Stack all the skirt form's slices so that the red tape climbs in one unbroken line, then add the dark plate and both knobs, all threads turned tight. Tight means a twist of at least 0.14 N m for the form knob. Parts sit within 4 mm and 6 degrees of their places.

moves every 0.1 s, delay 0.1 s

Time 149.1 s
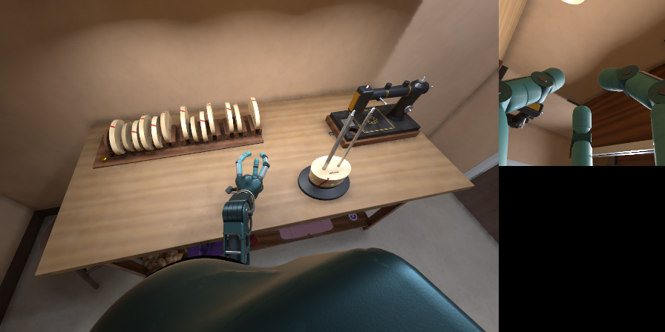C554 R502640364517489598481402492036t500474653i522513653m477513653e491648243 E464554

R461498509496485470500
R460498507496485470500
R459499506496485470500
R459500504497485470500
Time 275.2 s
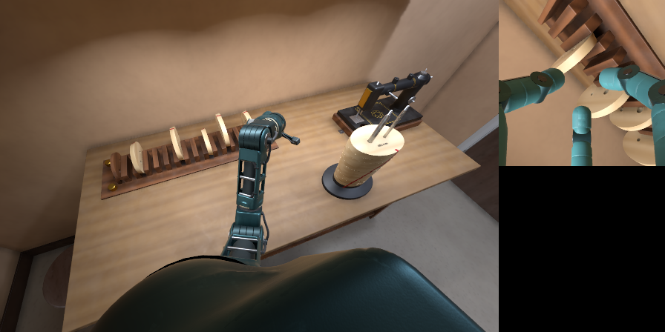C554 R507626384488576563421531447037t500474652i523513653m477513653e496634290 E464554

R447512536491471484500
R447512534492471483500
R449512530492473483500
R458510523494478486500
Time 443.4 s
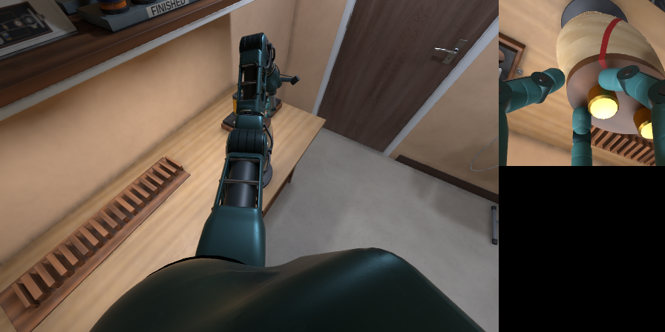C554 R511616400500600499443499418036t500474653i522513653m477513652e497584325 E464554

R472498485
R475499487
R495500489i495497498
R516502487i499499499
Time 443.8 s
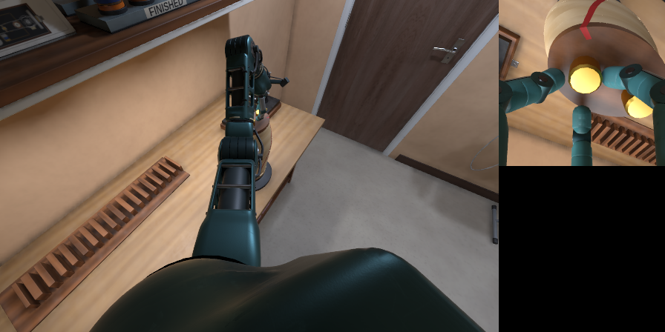C554 R502615396500600501443500418037t500474653i524514653m477513652e492591325 E464554

R526501485
R527501484
R516500496
R505498513
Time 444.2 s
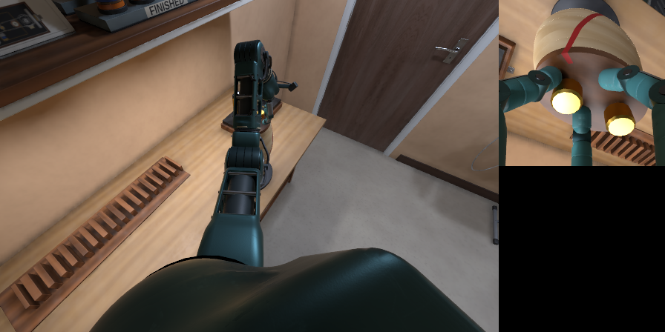C554 R509616390500600500443500418037t500472653i523513652m477513652e496596321 E464554

R497499523
R496500524
R495502510
R493501495
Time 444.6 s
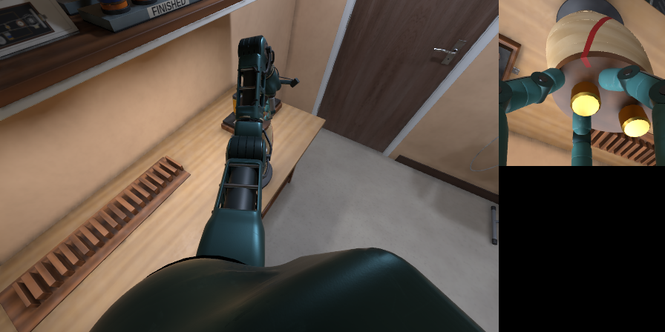C554 R511616397500600500443500418037t500474653i523513652m476514653e497588325 E464554

R494499490
R496498493
hold
hold
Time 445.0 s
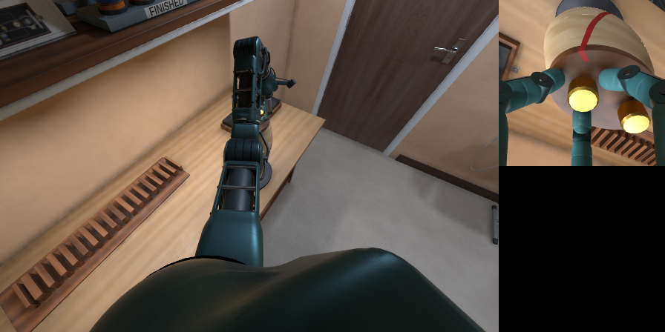C554 R508616396500600500443500418036t500474653i523513652m477513652e495591324 E464554

hold
R501500501
R502499495
R505498487
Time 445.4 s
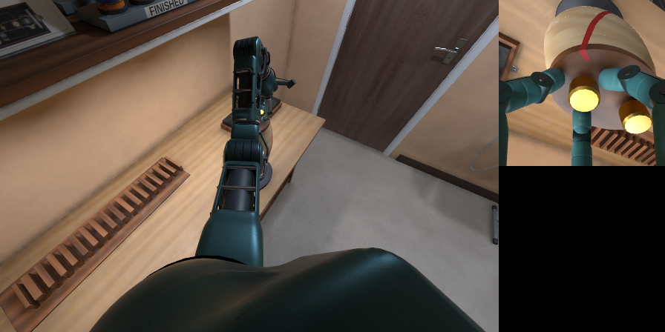C554 R508616395500600500443500418036t500474653i523513652m477513652e495591323 E464554

R508499490
R509500503
R507500516
R506500526
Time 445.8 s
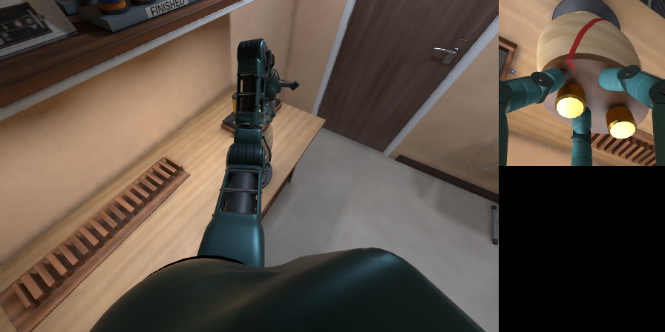C554 R510616393500600500443500418037t500474653i523513652m476514653e497593323 E464554

R501500523
R493500509m504497498
R481500496m501499500
R472499488
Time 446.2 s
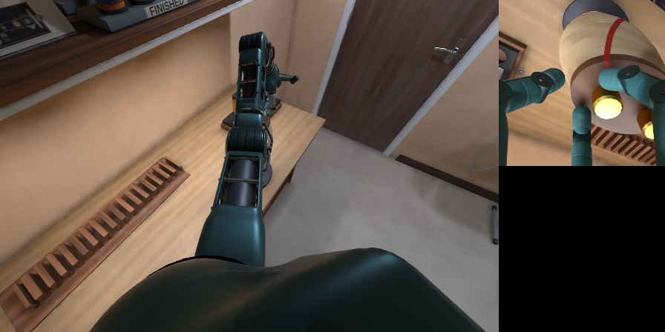C554 R510616400500600499443499418036t500474653i523513652m477513652e496584325 E464554

R473500486i498499500
R486500489i494497499
R505501488i495497499
R521501484i499499500
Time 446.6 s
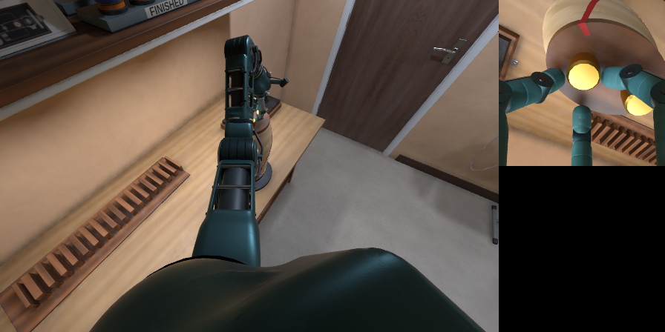C554 R503615396500600501443501418037t500474653i524514653m477513653e492591324 E464554

R526500485
R522501490
R511499505
R503499523
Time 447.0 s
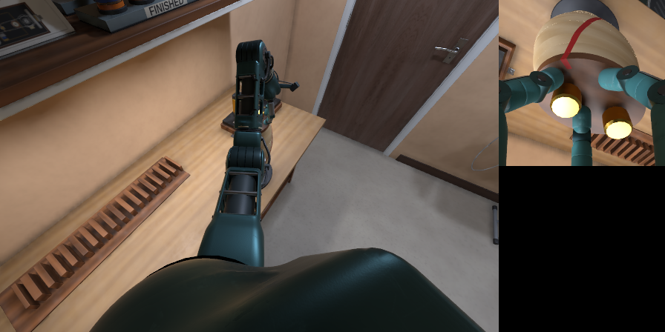C554 R510616391500600500443500418036t500473653i522513653m477513653e496595321 E464554

R501500531m502499499
R501501527m505497498
R494501512m504498498
R481499495
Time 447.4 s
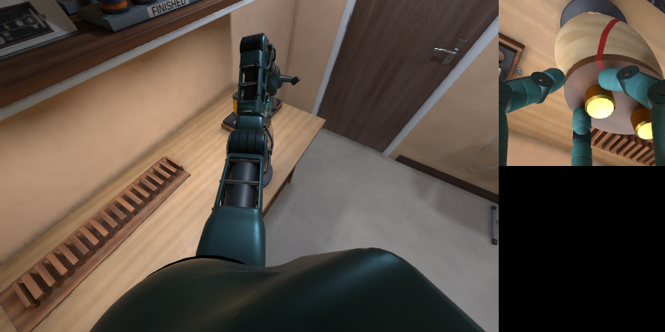C554 R512616400500600499443499418036t500474653i522513653m476514653e498584325 E464554

R474498486
R471499485m500500501
R483500488i495497498
R505501488i496497498
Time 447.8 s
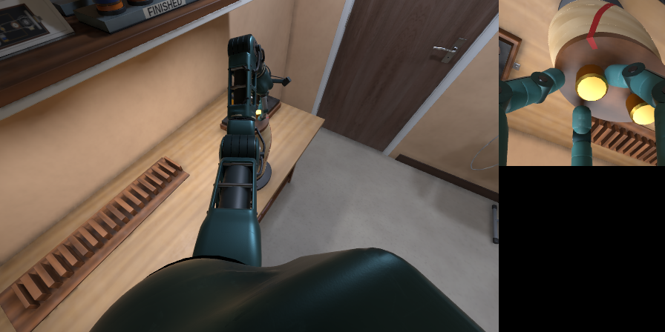C554 R503615397500600500443500418038t500474653i526515654m478513652e491589325 E464554

R522502486i499499499
R528501484
R523501489
R510498506t500503499
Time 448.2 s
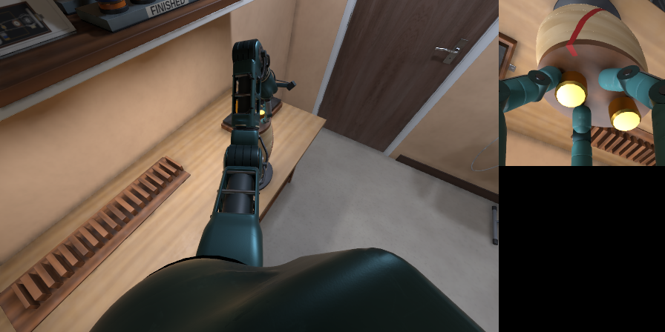C554 R509616391500600500443500418037t500471653i522513652m477513653e496595321 E464554

R502499522m500500499
R502500532m503498498
R501501527
R494501511m504498498
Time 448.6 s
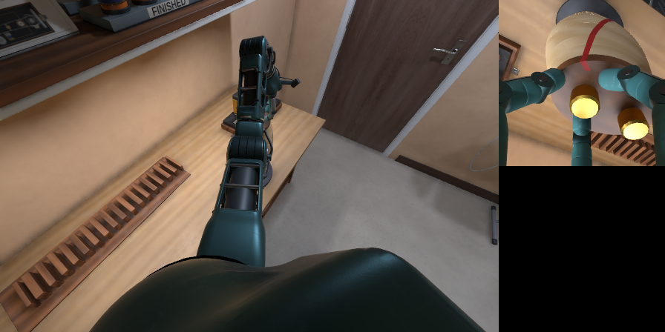C554 R512616399500600500443500418038t500474652i523513652m474515653e498587326 E464554

R483499495t500499500m501499500
R472498486
R472499485
R484500489i495497499
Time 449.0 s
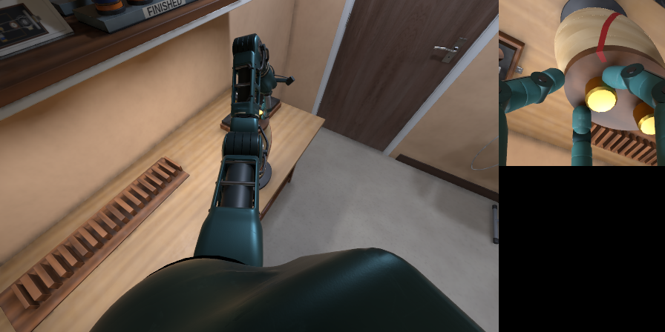C554 R505616398500600500443500418039t500474652i527516653m478513652e492588325 E464554

R505501489
R522501485
R527500485
R521500490t500504499
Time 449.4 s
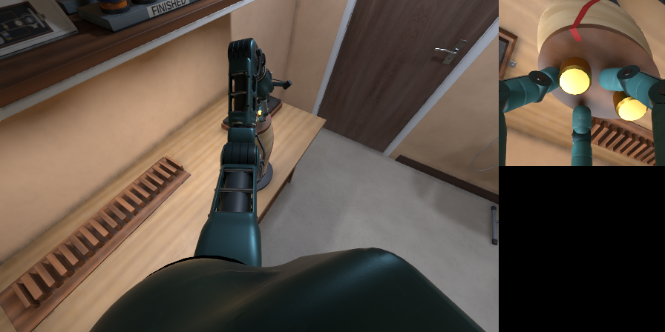C554 R506616393500600501443501418038t500470653i522513652m478513652e495594322 E464554

R510499505
R503499523
R501500531
R501501527
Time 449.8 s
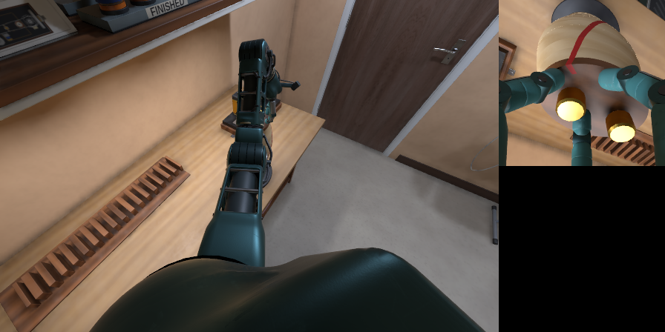C553 R511616395500600500443500418039t500474652i522513652m473516654e497591325 E464554

R495501512m504498499
R482499495m501499500
R473499486
R471500486
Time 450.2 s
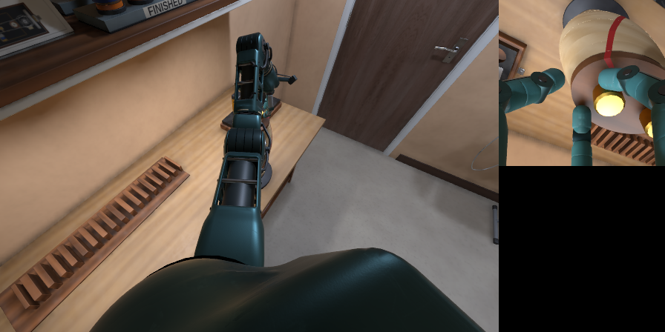C554 R508616400500600500443500418036t500474652i524514653m478513652e494586325 E464554

R483500488
R505501488
R522502486
R527500484
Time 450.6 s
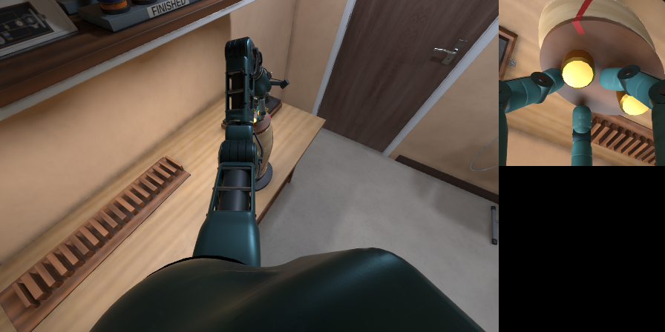C554 R504616394500600501443501418036t500474652i523513653m478513653e494593323 E464554

R522500489
R511499506m499500500
R501500519
R497500525
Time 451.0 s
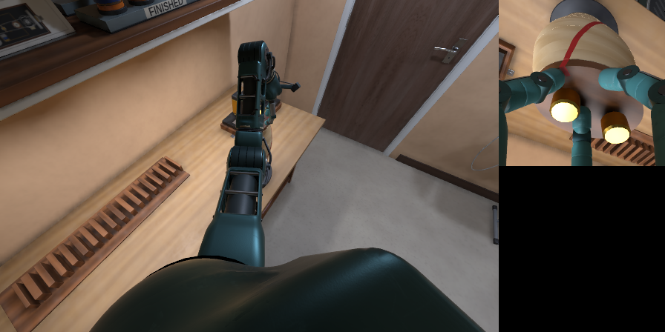C554 R510616392499600500443499418038t500474652i523513653m475514653e496594323 E464554

R496501519m505497498
R493501502
R493500491
R494499491m500500501
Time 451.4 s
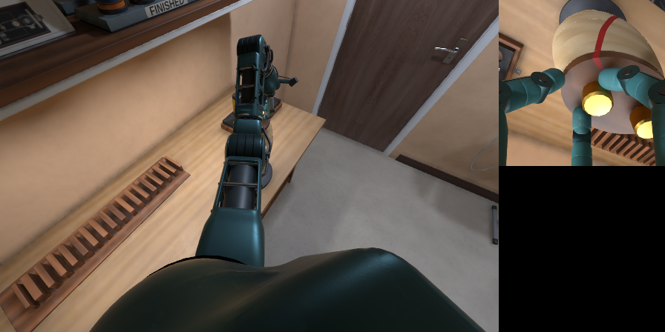C554 R509616397500600500443500418036t500474652i523513652m477513652e496589323 E464554

Ri501500500
Rm499500500
hold
hold
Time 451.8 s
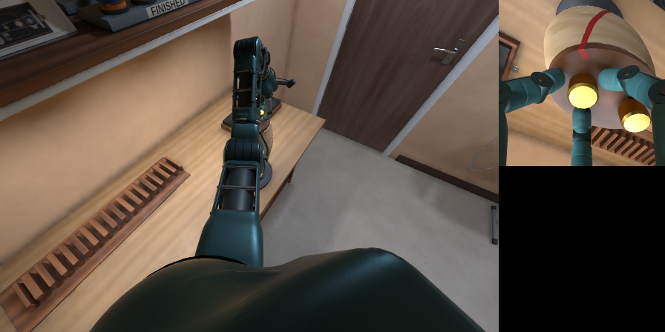C554 R508616396500600500443500418036t500474652i523513652m477513653e495591324 E464554

hold
R500499499
hold
hold
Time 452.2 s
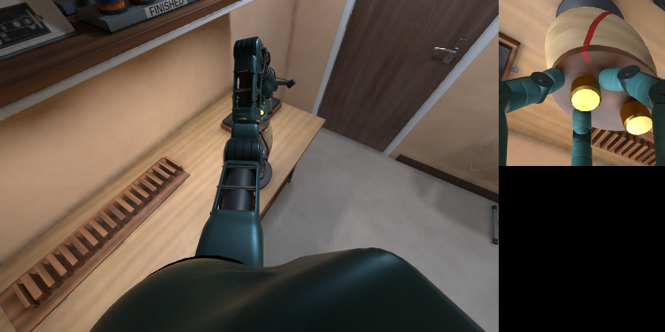C554 R508616396500600500443500418036t500474652i523513652m477513652e495591324 E464554

hold
R501500500
R501499499500497500500t500502500i498499500m502499500
R500498498500483500500t500504500i496498500m504498500
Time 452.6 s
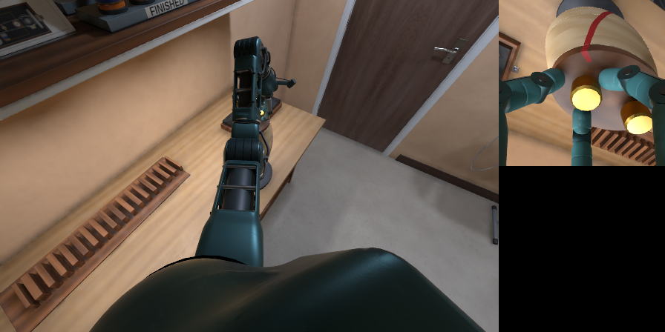C554 R508616396500600500443500418036t500474652i523513652m477513652e495591324 E464554

R499497498500470500500t500504500
R500498499500477500500t500504500i496498500m504498500
Rt500504500i496498500m504498500
Rt500502500i497498499m503498499
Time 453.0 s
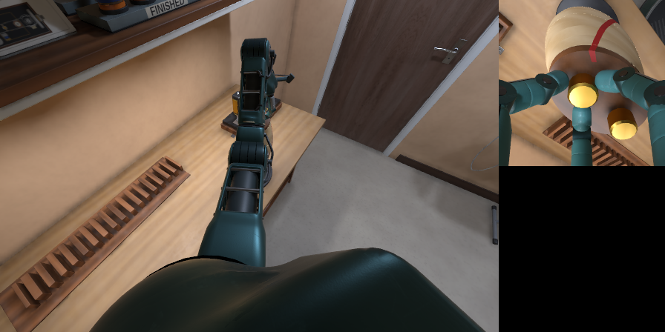C554 R508615395500600500469500405028t500478652i519511652m480511652e498593323 E464554

R500500500500503500500t500509496i488493494m513493494
R500500500500515500500t500513493i482489489m519489489
R500500500500527500500i483490490m518490490
R500499500500533500500
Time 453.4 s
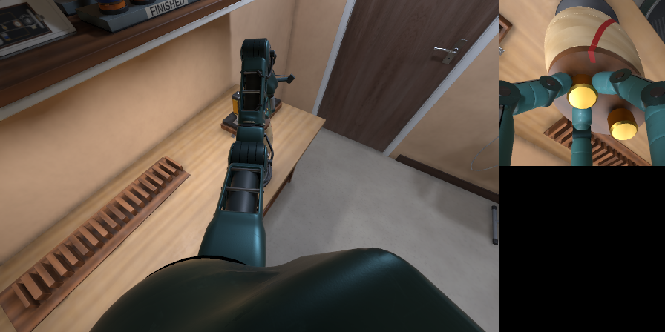C554 R508615395500600500462500407022t500482651i517510652m482510652e497592323 E464554

R500498500500535500500t500514493i479488487m522487487
R500498499500536499500t500517490i475486483m525485483
R499498499500536499500t500520489i472484480m528484481
R499498499500536499500
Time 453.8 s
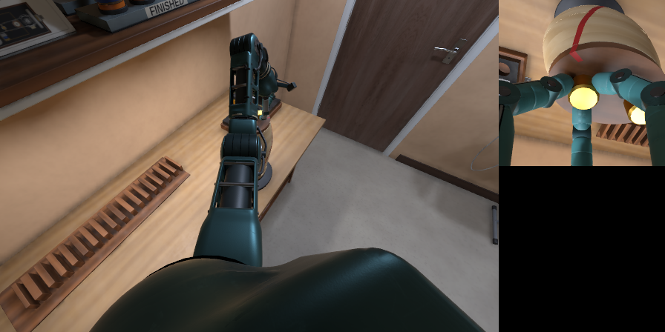C554 R508616395500600500422499437021t500483650i517510651m483510651e493587325 E464554

R499498499501534500500
R498498500501522500500t500518490
hold
hold
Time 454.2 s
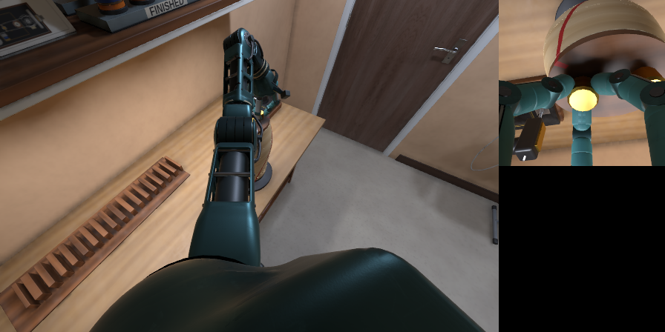C554 R508616395500600500403500475020t500484650i516509651m482510652e491577328 E464554

Ri474485482
Rt500514493i480489488m523487487
R499497501t500505498i493496497m508495497
Rt500499500i501500500m500500501
R498497502t500499500m499500500
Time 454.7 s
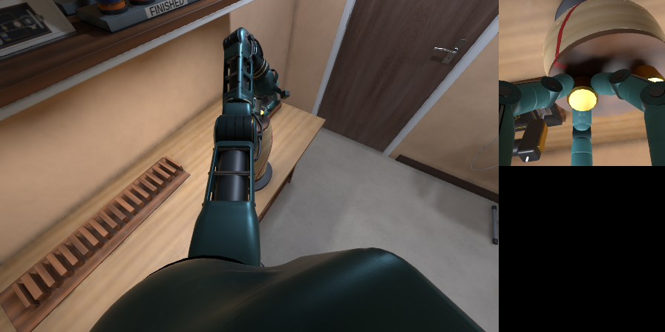C554 R508616395500600500403500476022t500483651i516509651m481511652e491577328 E464554

R498497501t500499499i501501499m499501499
R499497501500501500500t500499499i500500499m498501499
R499498500t500495499i503502499m495503499
R499497500t500491501i506503500m495503500
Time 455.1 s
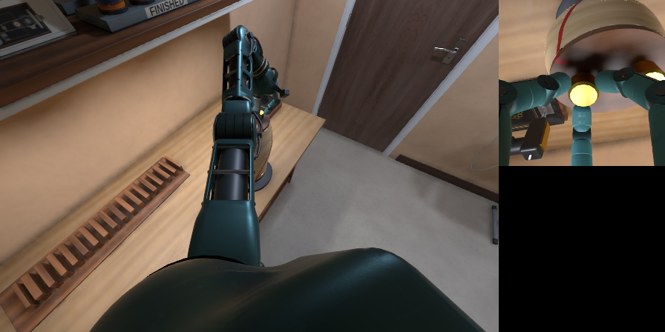C554 R508615395500600500403500477028t500480651i520511652m480512652e491575328 E464554

R499495499500499500500i507504501
R500488500501495501500i504502501
R499483501502494502500t500498501m499501501
R496483505506503505500
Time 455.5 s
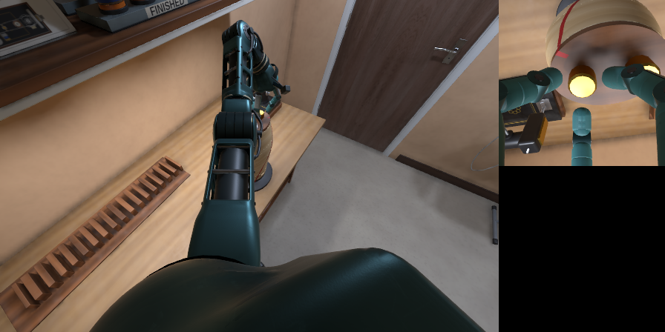C554 R508611396499600501404500473041t500471652i525515652m476514652e491575328 E464554

R493487510511516509500
R492489513514524512500
R493488515515527513500
R494488516515527513500
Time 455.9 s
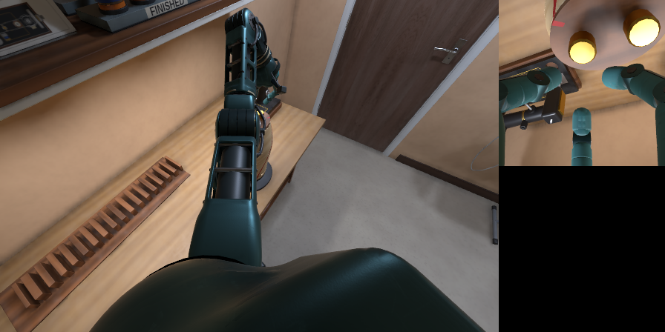C554 R504605401488597519401489496042t500471652i525515652m475515653e492573328 E464554

R495489517515527513500
R496491517515528514500
R496493518514528514500
R497495518514528514500
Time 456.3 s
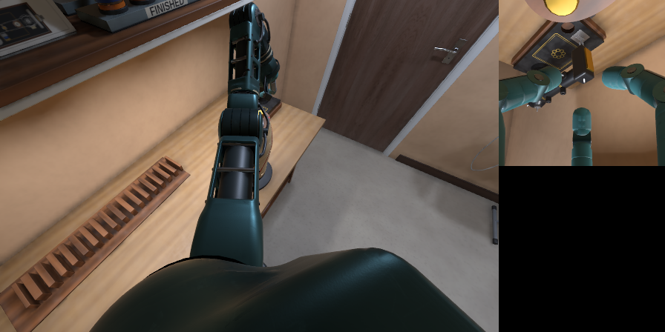C554 R502601408483587546411467530042t500471652i525515652m475515653e494573328 E464554

R497498518514528515500
R497502517513528516500
R497504516512527516500
R497505513511528516500
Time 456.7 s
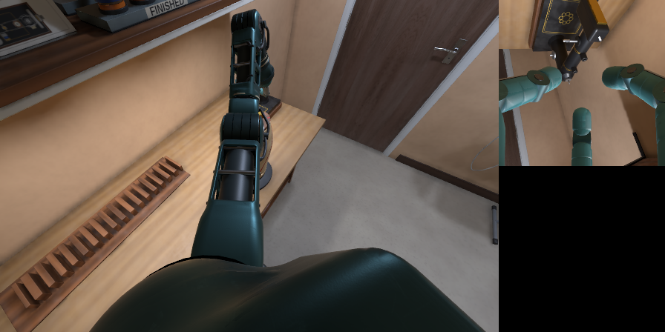C554 R501600417489573568439441553042t500471652i525515652m475515653e494576328 E464554

R497507511510528516500
R497508508509528516500
R498508505508529517500
R498508501506529517500
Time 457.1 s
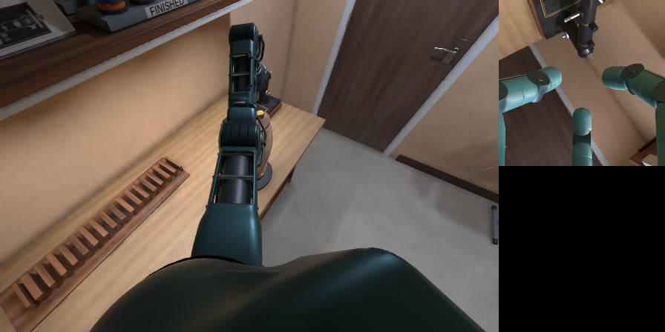C554 R500603421504561579479423561042t500471652i525515652m475515653e493581327 E464554

R498506498505529517500
R498504495504529517500
R499501493503529518500
R499498491503529518500
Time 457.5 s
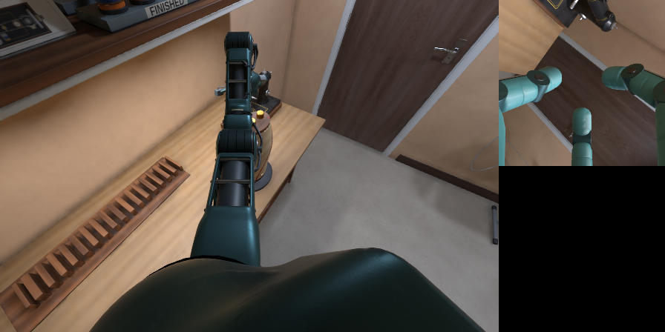C554 R500605420522559577525420554042t500471652i525515652m475515653e491585326 E464554

R498495489502529518500
R498493487501529518500
R499490485501529519500
R499489484500529519500
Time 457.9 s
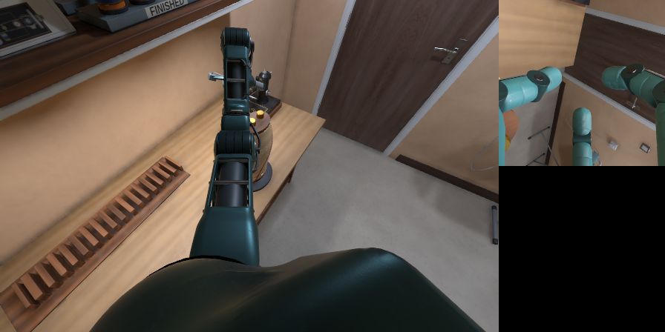C554 R499603415537565566564431533042t500471652i525515652m475515653e490586325 E464554

R500488482499529519500
R500489481498528519500
R500492480497528520500
R501495480497528520500
